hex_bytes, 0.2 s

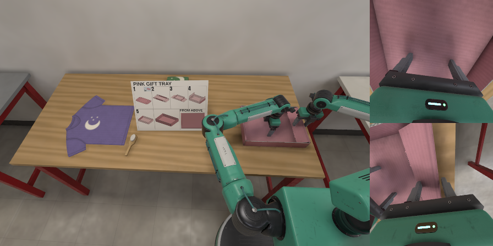R 616 921 630, -7 100 1, 100 7 -6, 52. L 450 962 641, 1 100 0, -5 0 -100, 96. Base. Camera 1777, -3 81 58, 100 4 0

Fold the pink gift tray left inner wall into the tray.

80080080080080080085C80080080080080080020D800800800
